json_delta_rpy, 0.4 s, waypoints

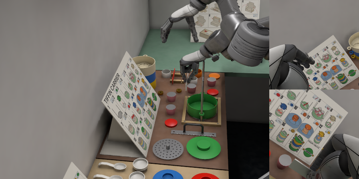R 629 -31 149, 11 0 -99, 99 -2 11, 0, tips 17 43 134, 18 57 135, 7 48 68, -11 47 60. L 650 63 396, 0 0 -100, -100 0 0, 104, tips 9 10 133, 25 -112 135, 6 -113 135, -11 -113 131. Base. Camera 539 1319 950, 21 -82 -53, -98 -20 -7

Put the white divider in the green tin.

{"right": {"position": {"x": -59.8, "y": 46.7, "z": -34.4}, "rotation": {"roll": 0.0, "pitch": 0.0, "yaw": -0.2}, "thumb": {"thumb_x": 0.0, "thumb_y": 12.1, "thumb_z": -4.1}, "index": {"index_x": 1.9, "index_y": -11.9, "index_z": -4.5}, "middle": {"middle_x": 0.0, "middle_y": -0.6, "middle_z": 0.2}, "ring": {"ring_x": 0.0, "ring_y": -0.6, "ring_z": 0.1}}, "left": {"position": {"x": -0.4, "y": 0.3, "z": 0.0}}, "base": {"forward": 0.1, "left": 0.0, "turn_left": 0.0}}
